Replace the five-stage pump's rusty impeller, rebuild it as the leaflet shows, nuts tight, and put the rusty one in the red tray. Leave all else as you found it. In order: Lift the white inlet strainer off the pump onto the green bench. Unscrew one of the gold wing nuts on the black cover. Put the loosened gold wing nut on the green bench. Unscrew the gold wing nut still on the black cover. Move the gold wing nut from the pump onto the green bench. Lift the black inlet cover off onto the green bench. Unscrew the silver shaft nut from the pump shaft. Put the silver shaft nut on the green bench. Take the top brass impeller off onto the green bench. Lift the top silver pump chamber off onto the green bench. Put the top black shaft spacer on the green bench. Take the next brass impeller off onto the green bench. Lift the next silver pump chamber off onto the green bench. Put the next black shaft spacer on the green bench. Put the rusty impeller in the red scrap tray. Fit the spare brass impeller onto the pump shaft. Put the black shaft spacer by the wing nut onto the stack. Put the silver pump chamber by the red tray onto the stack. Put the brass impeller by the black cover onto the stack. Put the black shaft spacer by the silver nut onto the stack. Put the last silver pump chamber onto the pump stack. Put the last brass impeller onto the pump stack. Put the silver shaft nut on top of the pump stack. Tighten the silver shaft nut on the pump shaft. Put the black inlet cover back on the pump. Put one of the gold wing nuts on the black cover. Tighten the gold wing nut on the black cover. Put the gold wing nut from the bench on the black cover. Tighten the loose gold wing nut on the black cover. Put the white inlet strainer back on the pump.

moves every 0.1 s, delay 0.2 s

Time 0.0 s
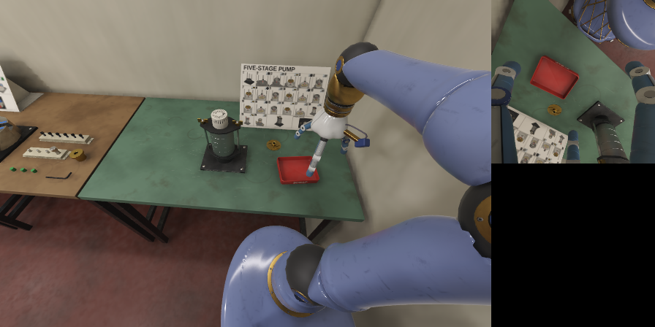C553 R554604337501600500400501492142t500418647i571541647m429541647e554531257 E496553

hold
R500497500
R500490500e500491500
R500482500e500482500
R500476500e500477500
R500475500e500478500
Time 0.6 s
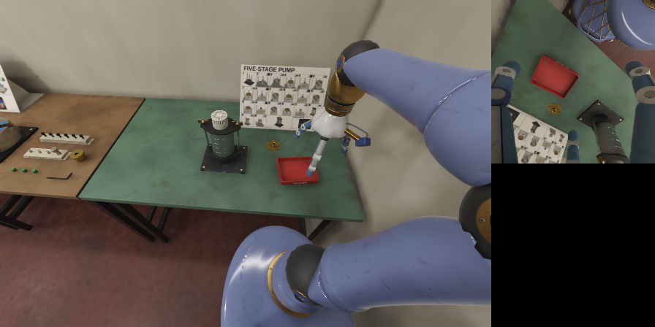C553 R554603338501600500400501492142t500418647i571541647m429541647e554531257 E496553

R500475500e500478500
R500478500e500478500
R500484500e499478501
R500493500e499486501
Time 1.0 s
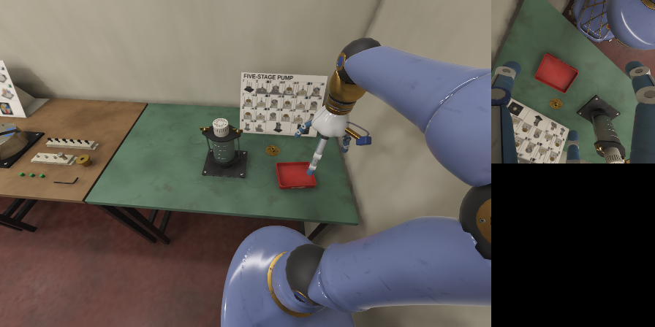C553 R554602338501600500400501492142t500418647i571541647m429541647e554532257 E496553

R500498500
hold
hold
hold
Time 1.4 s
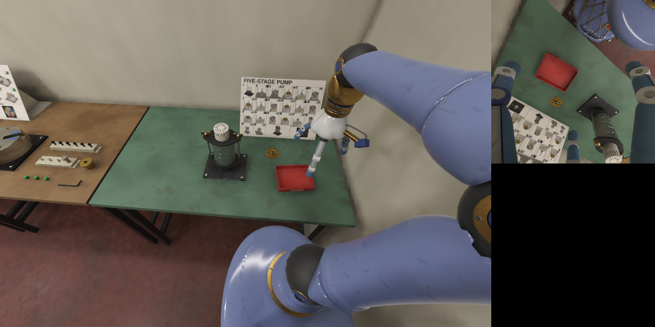C553 R554604337501600500400501492142t500418647i571541647m429541647e554531257 E496553

hold
B501504499
B502511498
B503519496
B504527494
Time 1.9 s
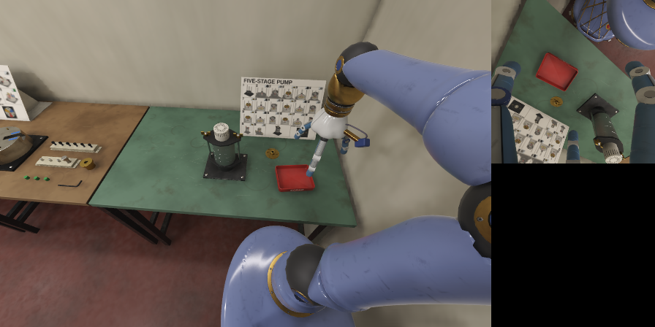C553 R554604338500600500400500492142t500418647i571541647m429541647e554531257 E496553

B505534492
B506540490
B507546489
B508551489
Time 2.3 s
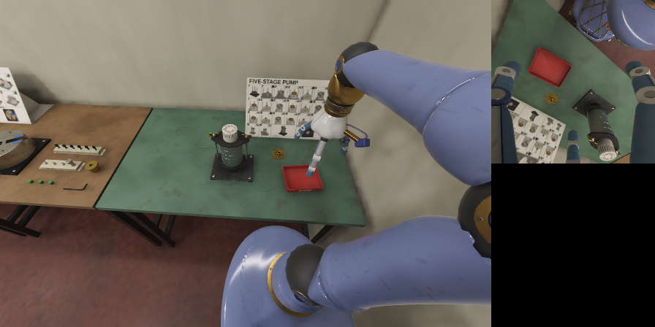C553 R554604338500600500400500492142t500418647i571541647m429541647e554531257 E496553

B509555488
B510557487
B510559486
B510559486
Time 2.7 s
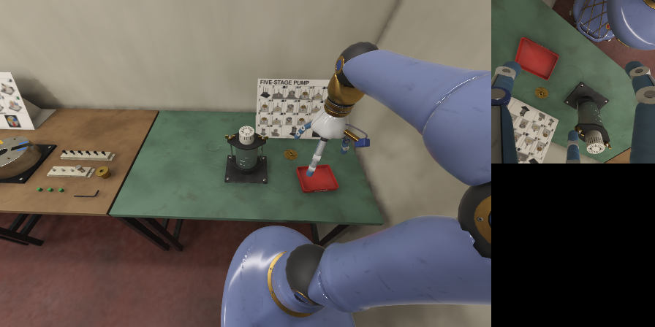C553 R554604338501600500400501492142t500418647i571541647m429541647e554531257 E496553

B510559486
B509556487
B508554488
B508550489
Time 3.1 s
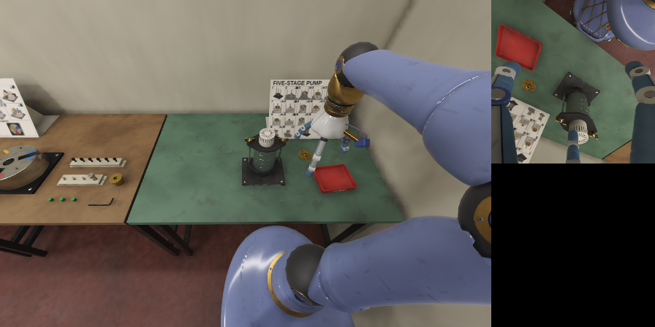C553 R554604338501600500400501492142t500418647i571541647m429541647e554531257 E496553

B507545490
B506538491
B505531493
B504524495
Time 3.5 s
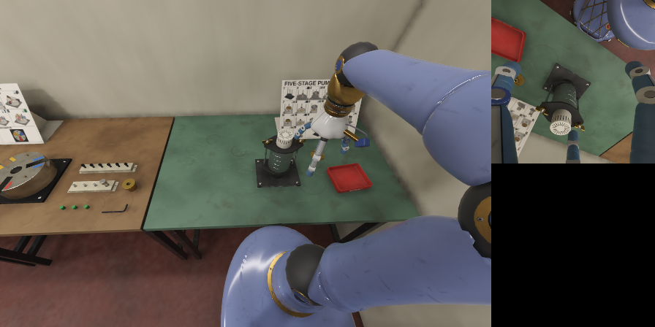C553 R554604337501600500400501492142t500418647i571541647m429541647e557531257 E496553

B503517496
hold
hold
hold
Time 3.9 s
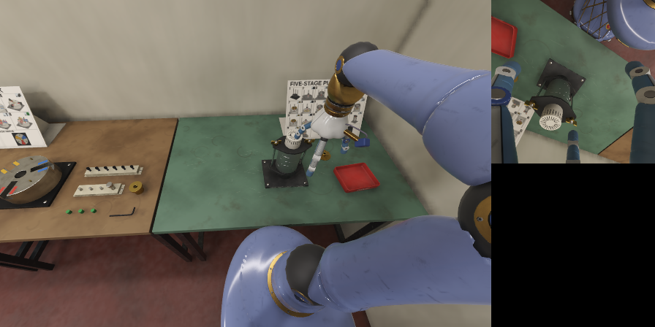C553 R554604338501600500400501492142t500418647i571541647m429541647e555531257 E496553

hold
hold
hold
hold
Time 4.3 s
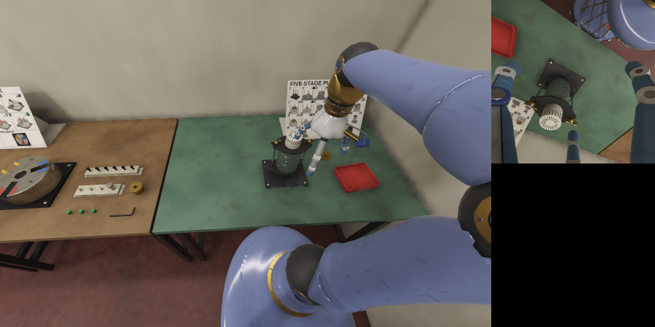C553 R554604338501600500400501492142t500418647i571541647m429541647e554531257 E496553

E494495
E484486
E479481
hold
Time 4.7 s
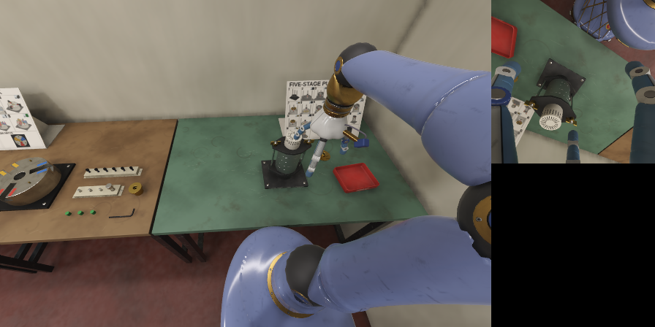C552 R553604338501600500400501491142t500418647i571541647m429541647e554531258 E495552

hold
hold
hold
hold
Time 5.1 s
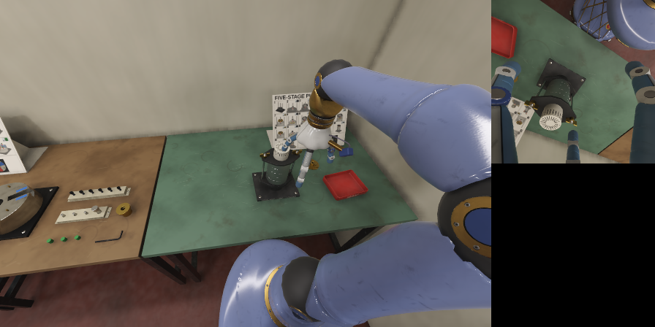C549 R546605340501600500401501485142t500418647i571541647m429541647e552533260 E491549

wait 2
R497502506500504500500
R495504513500509500500
R492506520500514500500
R490507524500517500500
R489507526501518500500
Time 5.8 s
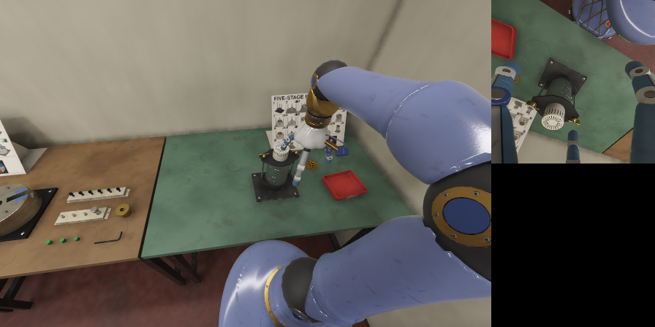C549 R544606343501600500400501490142t500418647i571541647m429541647e548532263 E491549

R489508527501518500500
R490508526501517500500
R491507524501517500500
R492506520501514501500
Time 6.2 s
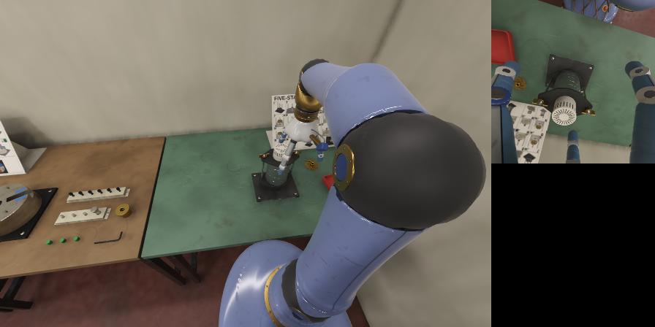C549 R540609353500600499401501516142t500418647i571541647m429541647e530531274 E491549

R494504514501510501500
R497502507
hold
R501500500
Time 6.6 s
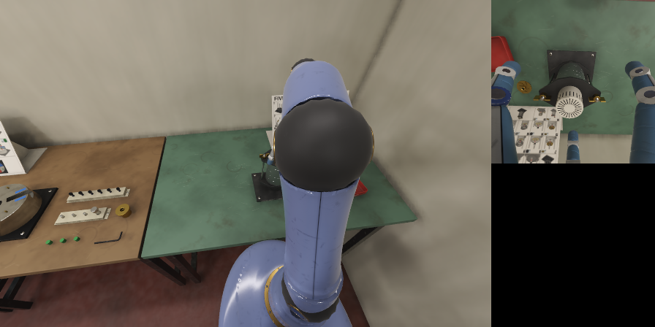C549 R536612362500600500406500535142t500418647i571541647m429541647e519534283 E491549

R501500500500500500500
hold
R500500502t500503500i498499500m502499500
R500505511t500508500i493496500m507496500
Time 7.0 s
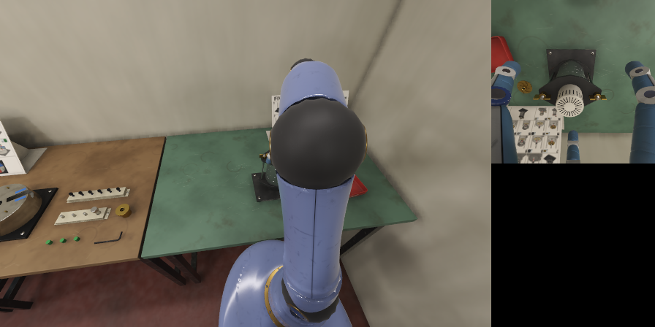C549 R536612362500600500407500536142t500418647i571541647m429541647e519535284 E491549

R499511521t500512500i490494500m510494500e482512525
R499518529t500510500i491495500m509495500e479517533
R500522530500501500500t500508500i491495500m509495500
R500524521t500506500i491495500m509495500
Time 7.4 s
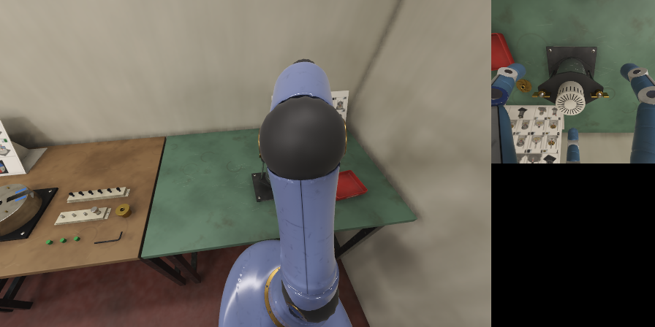C549 R536614367500600500407500536131t500426647i564537647m436537647e515537290 E491549

R500524511t500505500i491495500m509495500
R500520503t500506500i491495500m509495500
R500517501t500507500i492496500m508496500
R500515500t500507500i497498500m503498500
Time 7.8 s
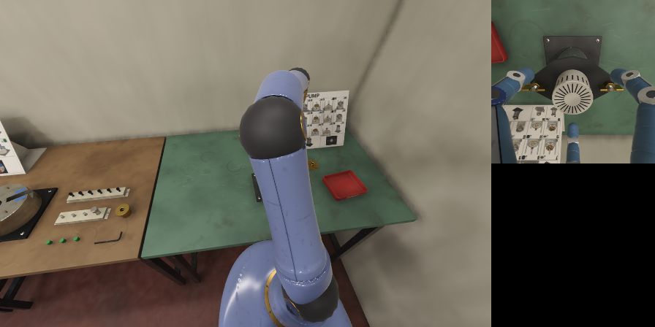C549 R536624376500600499407500537108t500436647i553531647m447531647e510544301 E491549

R500513500t500508500i497498500m503498500
R500511500t500502500i493496499m507496499
R500510500t500517498i472484494m528484494
Rt500500499i501500500m499500500
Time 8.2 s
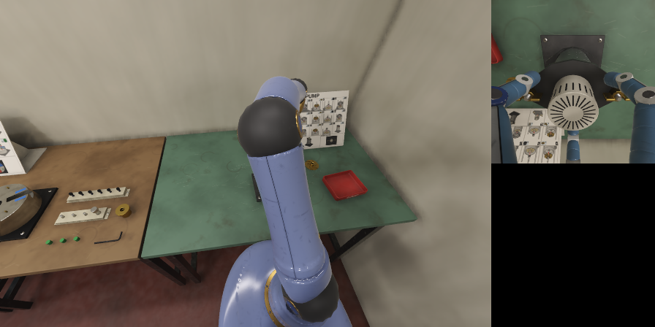C549 R536631376500600499407500537093t500444647i547527647m453527647e509545303 E491549

R500502499t500500499
Rt500495500m487508501
R500502500500500500500i511506501m489507501
Ri509505500m491505500
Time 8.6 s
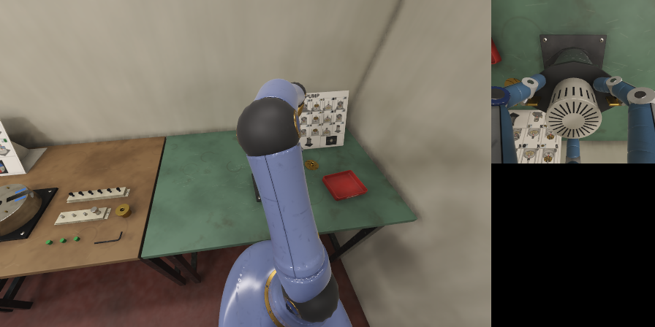C549 R536633376500600500407500537075t500449646i537521646m462522646e509545303 E491549

Rt500503501i499500501m501500501
R499498500t500509500i491495500m510494500
R499495500t500512501i489494501m510494500
R500495500t500512500i501501500m499501500
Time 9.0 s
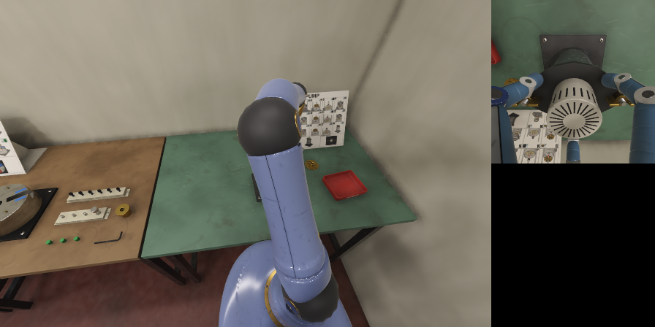C549 R536633376499600500407499537089t500448646i544525646m452528647e509545304 E491549

Rt500512500m493504500
R500499500t500502500i498499500m502499500
Rt500504499i486492498m515491498
Rt500503500i498499500m501499500
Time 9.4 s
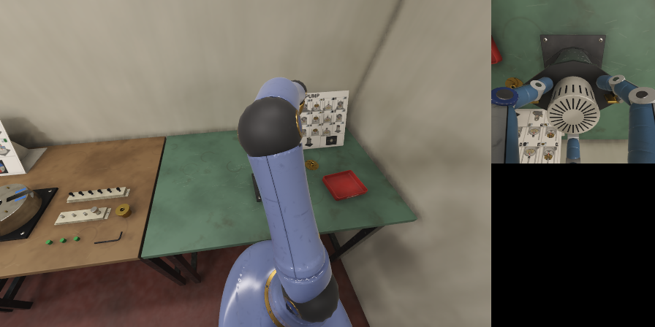C549 R536632376500600500407500537074t500464647i541523647m455526647e509545303 E491549

Rt500505500i498499500m500499500
Rt500499500i497498500m500500501
Rt500499500i496498500m501500500
Ri496498500
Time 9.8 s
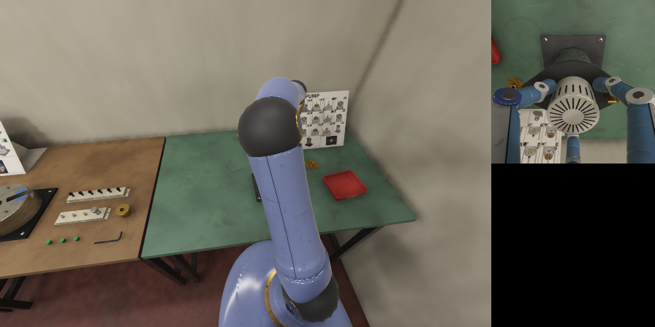C549 R536631376500600500407500537063t500466647i534520647m461522647e509545303 E491549

Ri496498500
Ri496498500m499500500
Rt500504499i496497499m506497499
Rt500511497i488493496m514492497
Rt500517495i481489492m521488494
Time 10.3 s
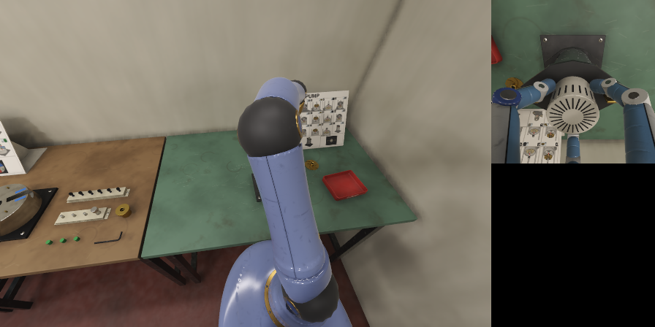C549 R536631376500600500407500537059t500465647i529517647m462522647e509545303 E491549

Rt500516494i480488491m520488493
hold
hold
Rt500515495m518489494
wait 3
R500490500
R500479500e500497494
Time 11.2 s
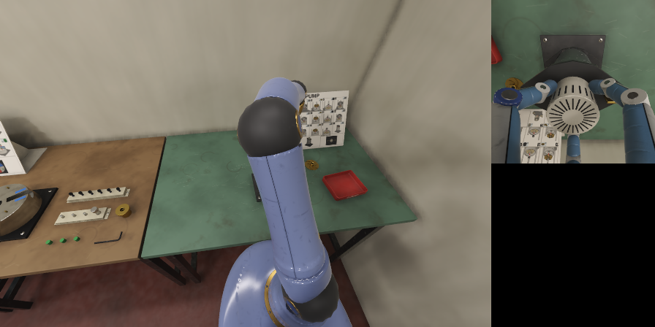C549 R536632376500600500407500537053t500468646i528516646m466520646e509545303 E491549

R498468499e501494491
R493466497e502493488
R481473491e500491482
R467483484e497490476
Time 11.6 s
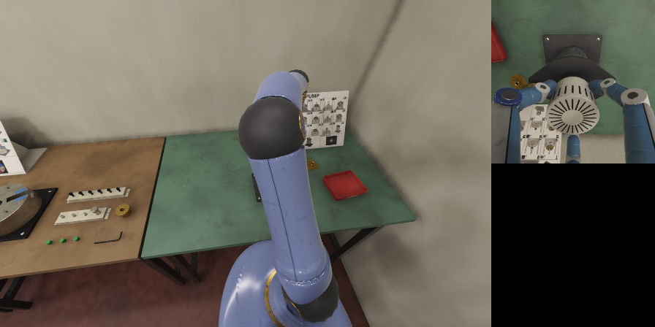C549 R535620375500600500407500537053t500468646i527516646m466520646e510542299 E491549

R455492479e496490472
R450498477e497491472
R448504475e497493474
R448509475e496495478
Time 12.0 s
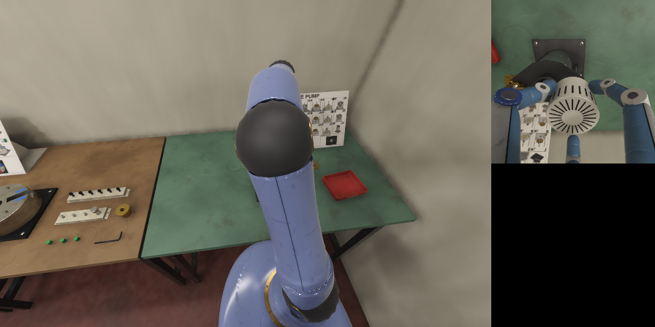C549 R521616369500600500407500537053t500468646i527516646m466520646e509539291 E491549

R450515475e494497482
R452520476e491500486
R454525477e488502489
R455528478e485504492
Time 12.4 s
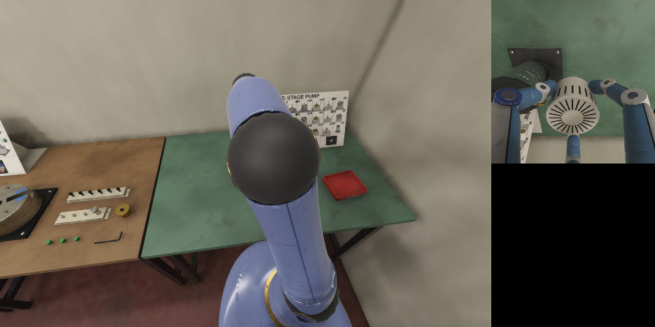C549 R499621359501600500407500537053t500468646i527516646m466520646e507537281 E491549

R456531478e482506494
R458532478e479508494
R458532478
R458532479
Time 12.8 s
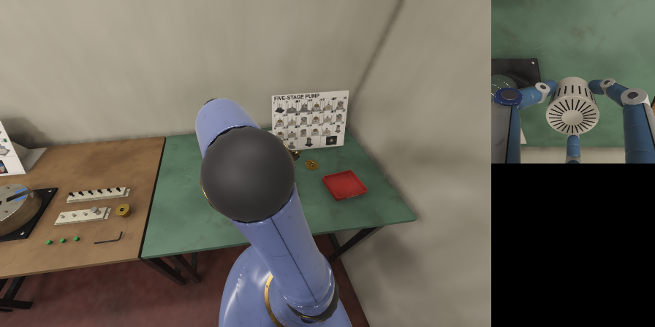C549 R480633349501600500407501537053t500468646i527515646m466520646e501538277 E491549

R459533479
R459533479
R460535480e472518495
R464539482500499501500i481490493m519488494e470521496
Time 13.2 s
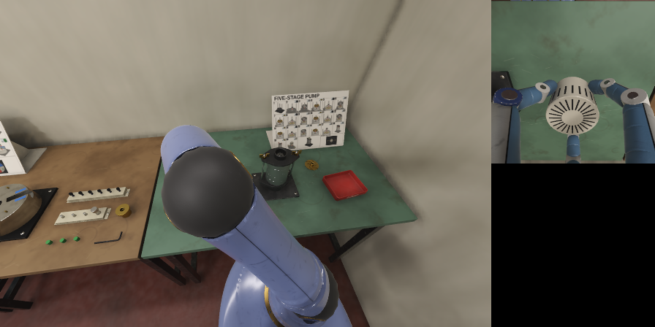C549 R460649339501600500407501537053t500468646i527515646m466520646e488545275 E491549

R473545487
R483550491
R492549496
R498544499
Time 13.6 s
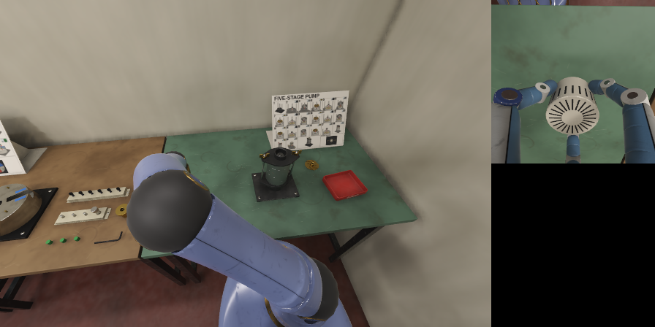C549 R449665334501600500407501536052t500468646i527516646m466520646e478552274 E491549

R501533501
R501523501e491512506
R501512501e494507502
Re498502500
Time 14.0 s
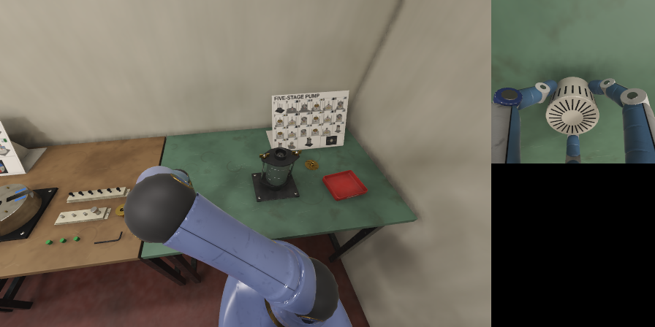C549 R448682333500600499407501536052t500468646i527516646m466520646e471561279 E491549

hold
R500499500
hold
hold
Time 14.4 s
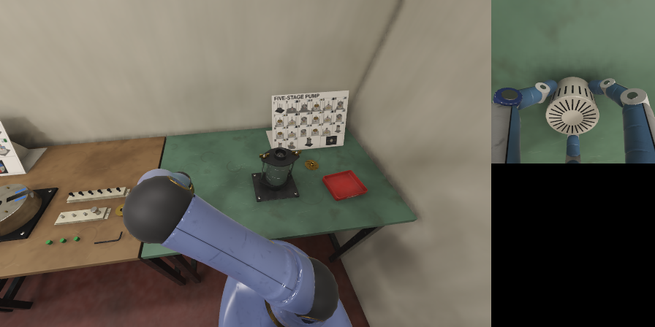C549 R448684333500600500407500536052t500468646i527516646m466520646e469563280 E491549

R500500500t500508498i490495497m510494498
R500501500t500499500i499500500m501500500
Ri501500500m499500500
Rt500499500i501501500m499501500
Rt500498500i502501500m499501500
R501498500t500497500i502501500m498501500
R501487500t500490500i510506500m492504500
R502474501t500486500i514508500m488506500
R508462504t500482500i517510500m486508500
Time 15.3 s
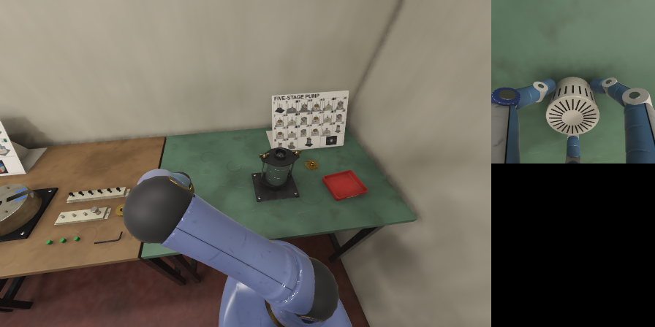C549 R448684333500600500407500536059t500464646i530517646m464521646e469563280 E491549

R515456508t500482500i517510500m485509500
R525457513t500482500i516509500m484509500
R532462516t500485500i514508500m486508500
R537465519t500490500m493504500e524482501
